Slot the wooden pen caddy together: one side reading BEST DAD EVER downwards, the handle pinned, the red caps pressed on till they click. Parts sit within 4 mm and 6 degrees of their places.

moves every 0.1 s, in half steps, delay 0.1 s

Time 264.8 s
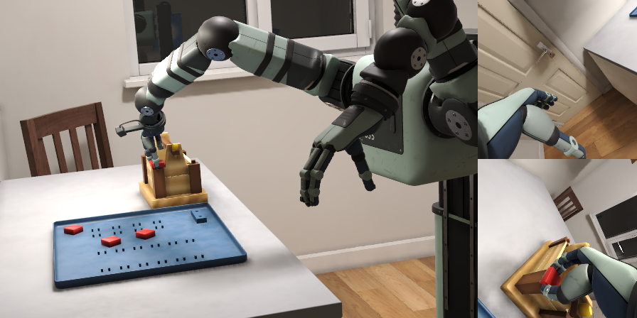C512 R443602738515598509474495596027t513518604i519557605m505558605r492536547e491523665 L531567512501600500591500540081t513510603i518411604m503411605r489410602e566489577

Rt500513497i500493498m500494498
Rt501505500i500498500m500498500
Rt501500500i500501500m500500501
Rt501500500m500501500
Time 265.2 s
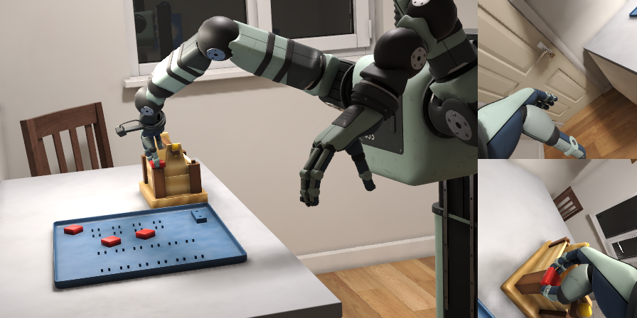C512 R443602738515598509474495596029t513516605i520558606m505558605r492536547e491523665 L531567512501600500591500540081t513510603i518411604m503411605r489410602e566489577

Rt500499500i500501500
Ri500501500m500501500
Rt500497500i500503500m500503500
Rt500494499i500508500m500507500r500499502
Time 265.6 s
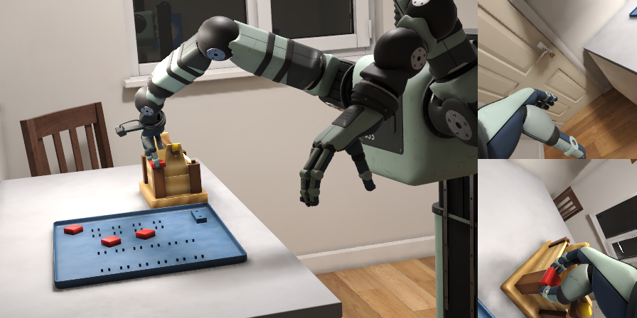C512 R443602738515598509474495596032t513515605i520559606m505560605r492536547e491523665 L531567512501600500591500540081t513510603i518411604m503411605r489410602e566489577

Rt500496500r500499504
Rt500499500r500498505
Rr500499505
Rr500499504
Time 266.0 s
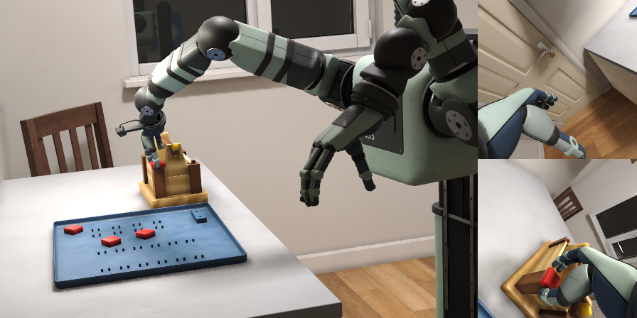C512 R443602738515598509474495596042t513511605i520566606m505566605r492534552e491523665 L531567512501600500591500540081t513510603i518411604m503411605r489410602e566489577

Rr500500503
hold
R503496499
R503488499
R502478501
